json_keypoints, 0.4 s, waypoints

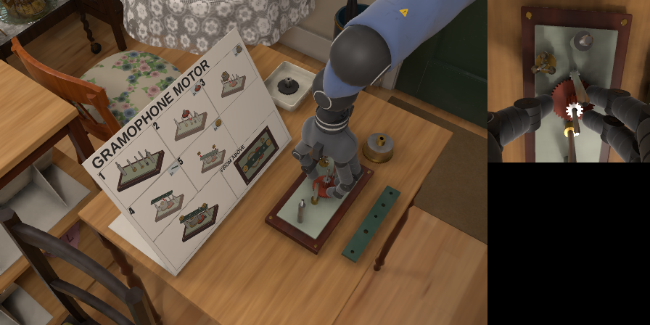R 638 -62 56, -3 -1 -100, -99 -11 3, 33, tips 0 -28 177, 15 27 178, -15 27 178. Base. Camera 361 431 882, 42 -40 -81, -73 -69 -4
{"arm": {"points": [641.6, -60.8, 176.0, 664.1, -58.9, 55.2, 611.8, -64.6, 56.9], "thumb": [0.0, -28.2, 176.5], "index": [15.2, 27.1, 177.7], "middle": [-15.2, 26.7, 177.8]}, "base": [0.0, 0.0, 0.000]}

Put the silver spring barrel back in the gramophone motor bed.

{"arm": {"points": [641.5, -61.2, 193.6, 664.2, -59.2, 72.8, 611.5, -65.0, 74.5], "thumb": [0.0, -28.3, 176.5], "index": [15.2, 27.7, 177.8], "middle": [-15.2, 27.0, 177.8]}}
